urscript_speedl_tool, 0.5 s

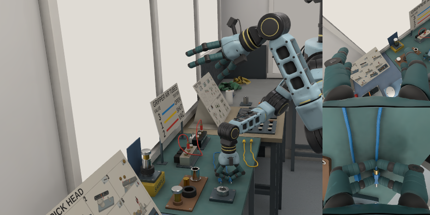R 240 739 1401, 0 100 1, 100 0 2, 0, tips 19 -7 110, 19 8 110, -19 11 107, -19 -11 107. L 119 179 1041, -73 48 50, 68 41 61, 112, tips 19 66 131, 19 -66 131, -19 -66 131, -19 66 131. Base. Camera 737, -2 27 96, 100 7 0

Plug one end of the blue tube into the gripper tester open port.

speedl(in_tool([0.001, 0.001, -0.048, 0.00, 0.00, 0.00]), a=5) # right
rq_move(254) # right
set_thumb([0.000, 0.003, -0.002]) # right
set_index([0.000, -0.006, -0.004]) # right
set_middle([0.000, -0.005, -0.002]) # right
set_ring([0.000, 0.005, -0.002]) # right
speedl(in_tool([0.000, 0.000, 0.000, 0.00, 0.00, 0.00]), a=5) # left
rq_move(0) # left
set_thumb([0.000, 0.000, 0.000]) # left
set_index([0.000, 0.000, 0.000]) # left
set_middle([0.000, 0.000, 0.000]) # left
set_ring([0.000, 0.000, 0.000]) # left
set_base([0.000, 0.000, 0.000])
